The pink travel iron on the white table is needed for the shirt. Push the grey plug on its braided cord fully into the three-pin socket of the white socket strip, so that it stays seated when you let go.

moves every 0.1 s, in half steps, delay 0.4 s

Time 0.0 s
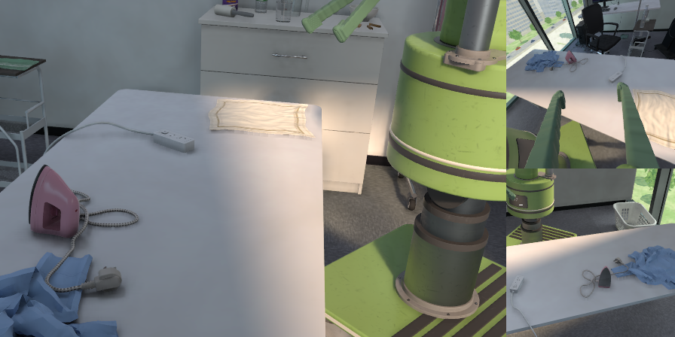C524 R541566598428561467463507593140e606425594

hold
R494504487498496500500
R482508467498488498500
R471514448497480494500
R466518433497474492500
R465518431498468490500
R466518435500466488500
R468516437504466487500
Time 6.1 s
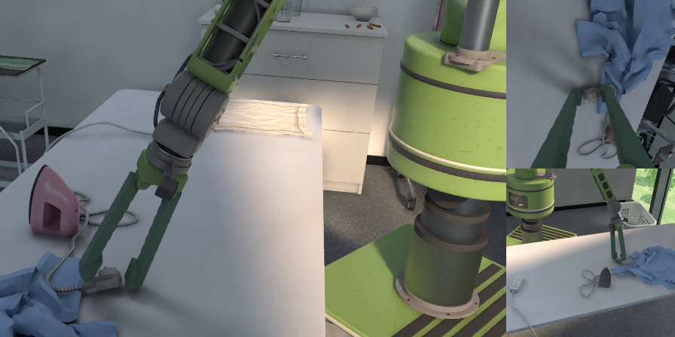C524 R445642444459591500412460472052e531493480

R502502500500500502460
R498502500500500502460
R500502500500500500490
R500502500500500500490
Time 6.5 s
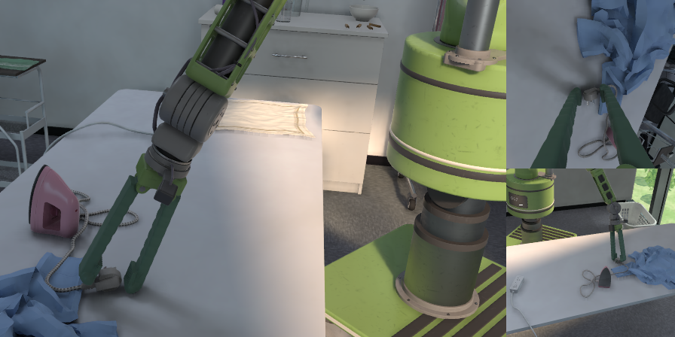C524 R446643444459591500412461472049e531494480

R500502500500500500490
hold
hold
hold
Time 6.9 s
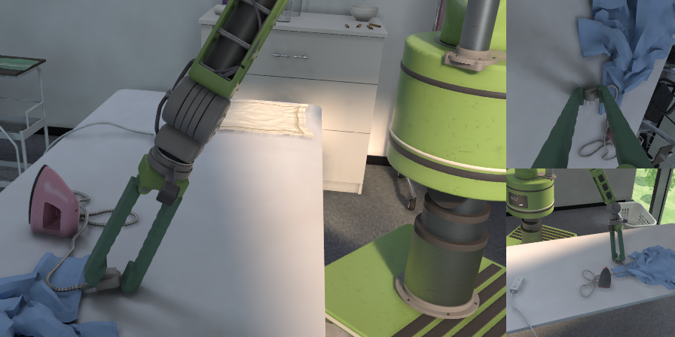C524 R446643444458591500413460472038e531494480

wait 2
R503478504
R506454511502502498500
R516438532505504495500
R526438556512504488500
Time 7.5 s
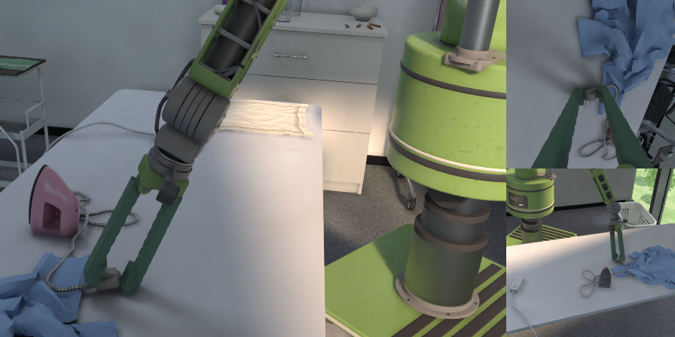C524 R446643444458591500413460472037e531494480

R534450577517506479500
R542466588519508470500
R542482588514508465500
R539490582507510462500
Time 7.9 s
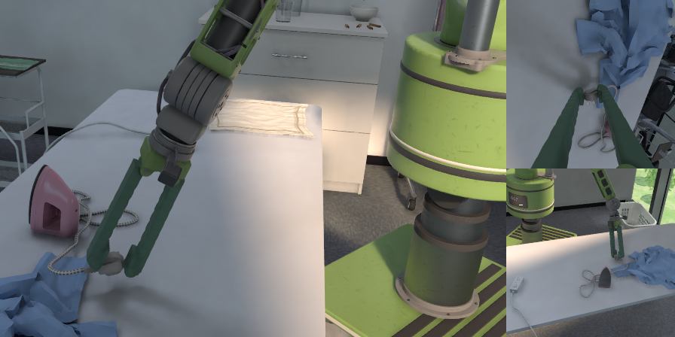C524 R447635448459591502412461473037e532485482

R538498579499510462500
R535500573493510461500
R530500568487510464500
R527502562482510467500
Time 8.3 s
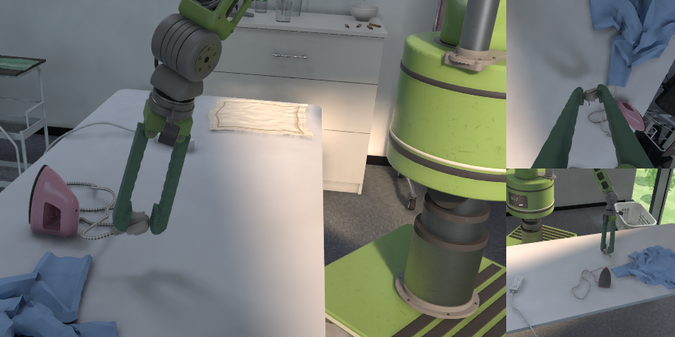C524 R454627463474596512406478473037e531477489

R527502560478510469500
R524500557477508472500
R520500553473510474500
R519500549471510477500
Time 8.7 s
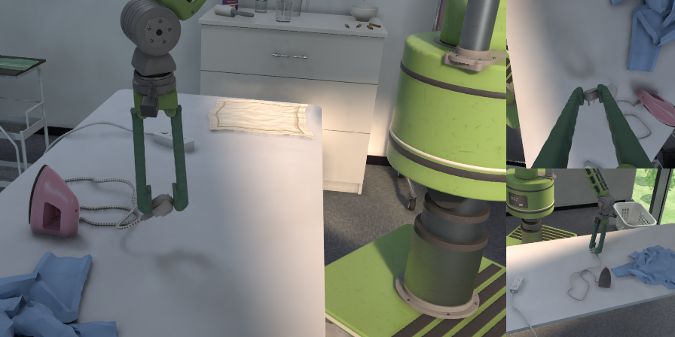C524 R463626482506599509402508481037e524479501

R519502547470510481500
R516502546469512483500
R514500544467512486500
R514500544465512488500
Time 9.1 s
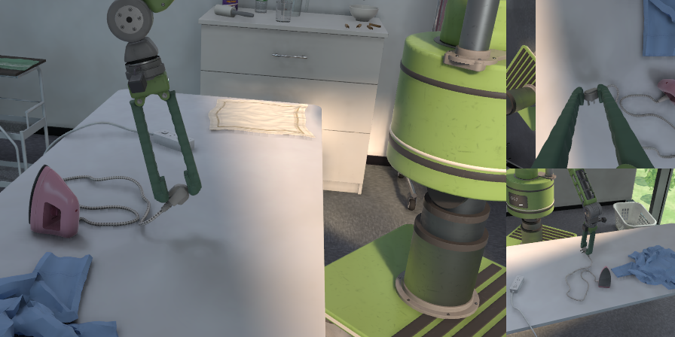C524 R468626494528596490405526485037e517484518

R514500542466514492500
R513502540466514494500
R511502539467514496500
R511504539465516496500
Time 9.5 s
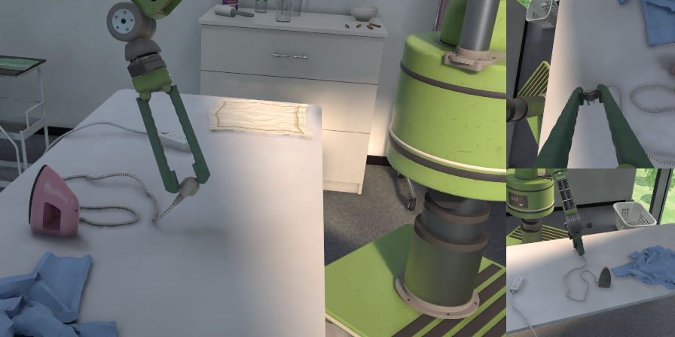C524 R472626504538586465407534485037e513491536

R509502537465516498500
R509502537466516502500
R508504535468518504500
R508504535468520504500
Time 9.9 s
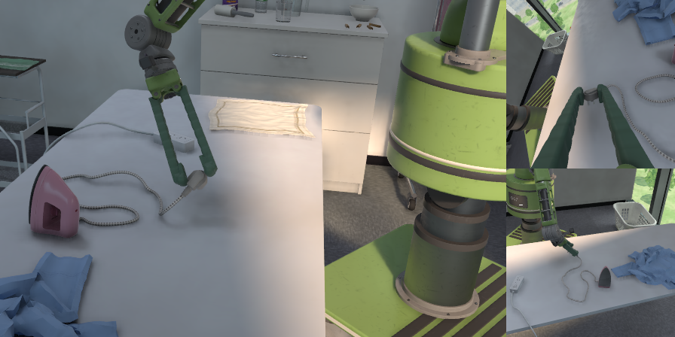C524 R475626512537573443408535485037e512499553

R506504535468520506500
R507506537469520508500
R509512541469522510500
R508516545473524511500
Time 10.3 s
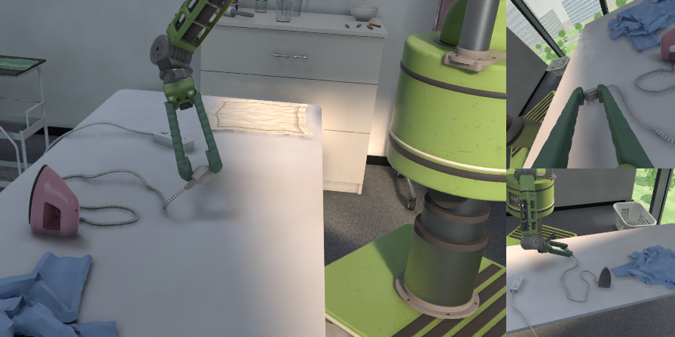C524 R477627521527553420406531488037e515510569

R508528547479522508500
R508538545487518506500
R505538530494512503500
R502530514500506502500
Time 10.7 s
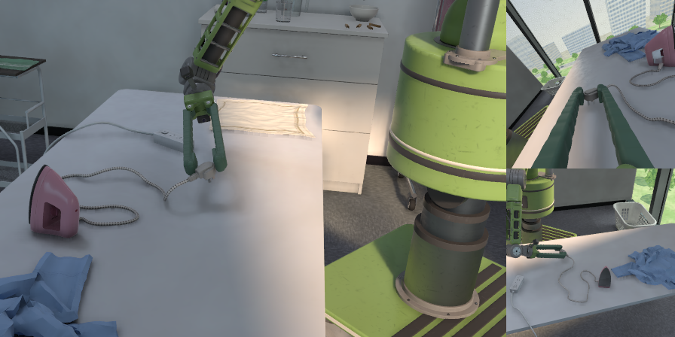C524 R479628530511533406403523496037e521523583

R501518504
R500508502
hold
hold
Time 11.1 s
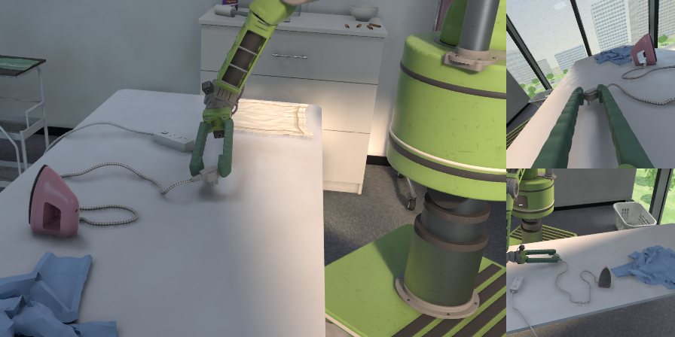C524 R480635539497522402402518507037e528537592

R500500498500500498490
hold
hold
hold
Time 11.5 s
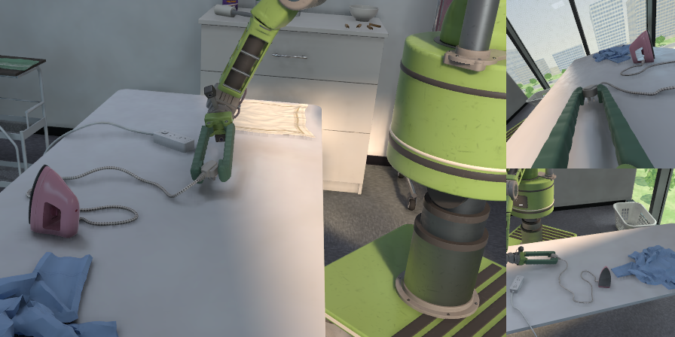C524 R480638540496523403402517508035e529539592

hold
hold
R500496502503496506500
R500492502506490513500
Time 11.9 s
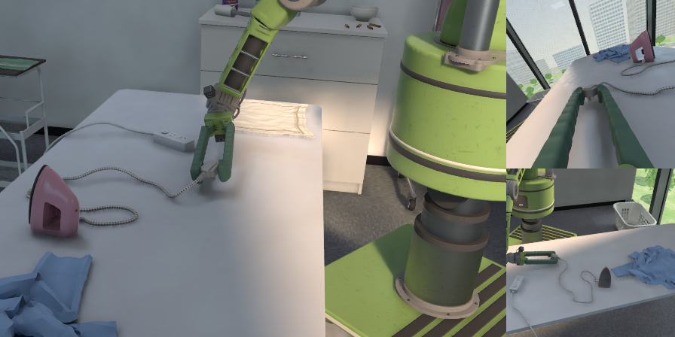C524 R480638540496523403402518508035e529539592

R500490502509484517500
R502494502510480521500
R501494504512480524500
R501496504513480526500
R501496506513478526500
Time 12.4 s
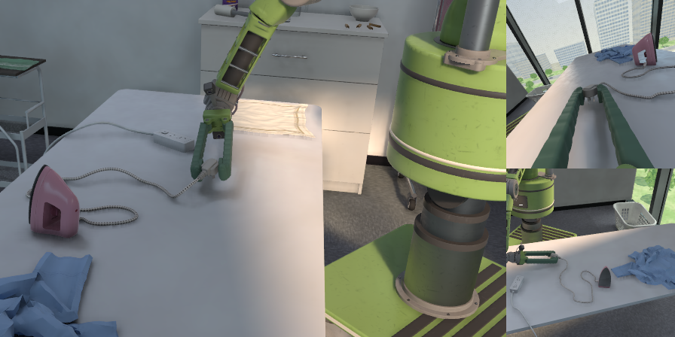C524 R480637540500525403401511503035e528537592

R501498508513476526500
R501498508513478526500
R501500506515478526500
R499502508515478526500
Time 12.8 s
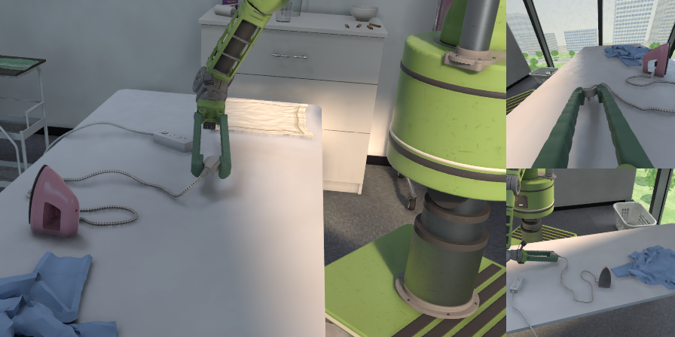C524 R481635541509535407401492488035e525531590

R502502510512478524500
R501502508512478524500
R499502506513478526500
R501506506515478526500
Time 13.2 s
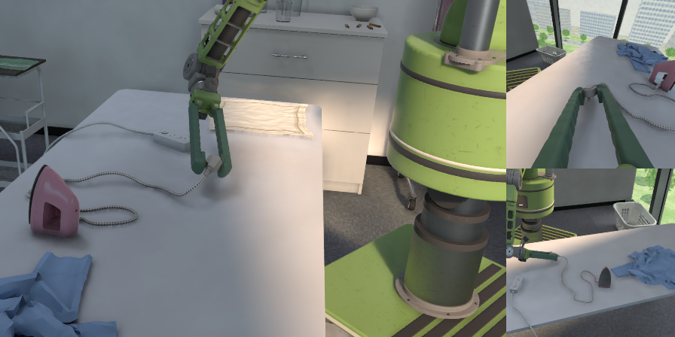C524 R481635542515545412407477472035e522523587

R501506508515478526500
R501504508513478526500
R499504506513478526500
R499506506515478526500
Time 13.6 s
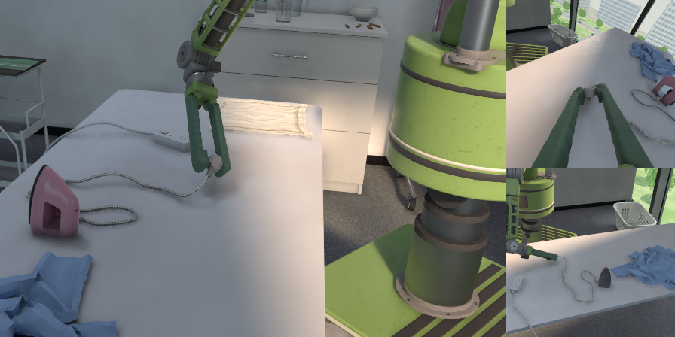C524 R481636544519558421421461452035e521514584

R501506506515478526500
R501506506513478526500
R499506506512478524500
R499508506514478524500
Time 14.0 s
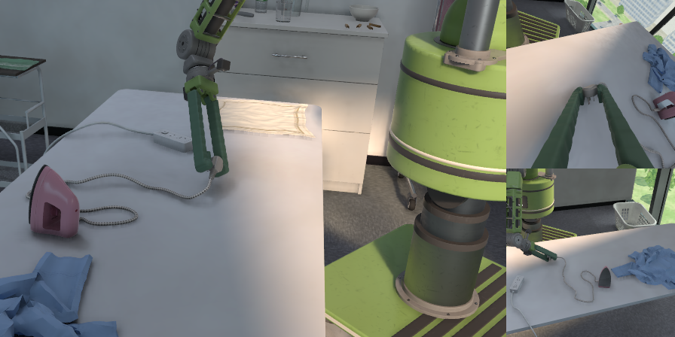C524 R481637546518570431440452436035e519504581

R499508504515478526500
R498506502513478526500
R499506504513478526500
R499508504512482522500
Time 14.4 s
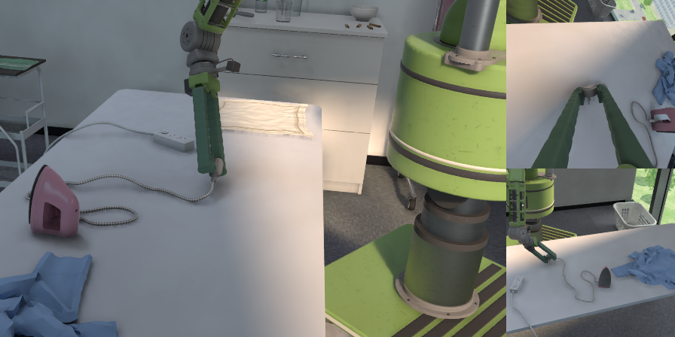C524 R481639547514579441461450423035e519494577

R500508502511484518500
R500510502508488513500
R500512502503494508517
hold
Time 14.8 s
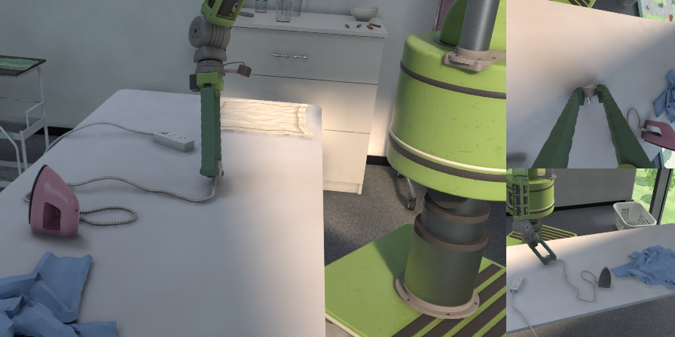C524 R481641548506587451485452413035e520485573

hold
R500502500502500500500
hold
hold
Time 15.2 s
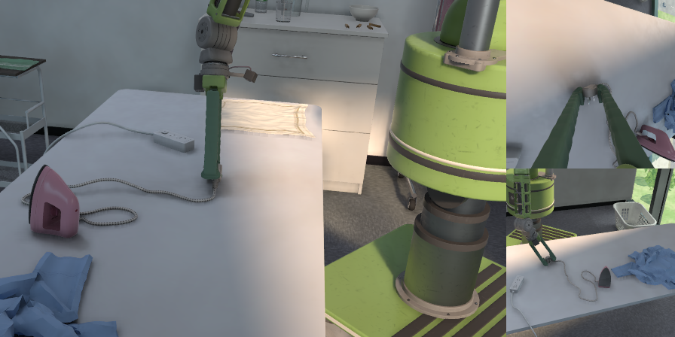C524 R481643548501589455495455411035e520482571

hold
hold
R500500502
R503488504
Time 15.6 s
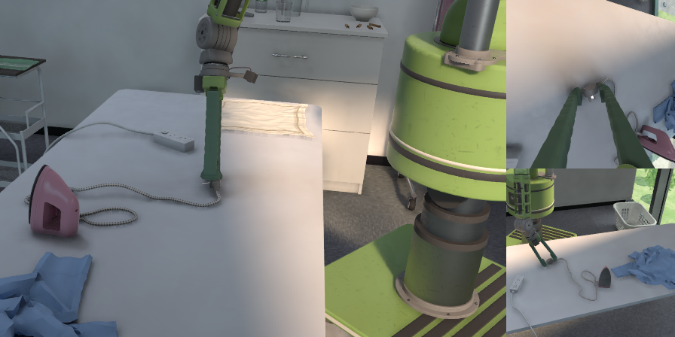C524 R481643548502589455495455411052e520483571

R503476508500500502500
R504472509502504510500
R503474508503508518500
R507480507504510524500
R509484506505512526500
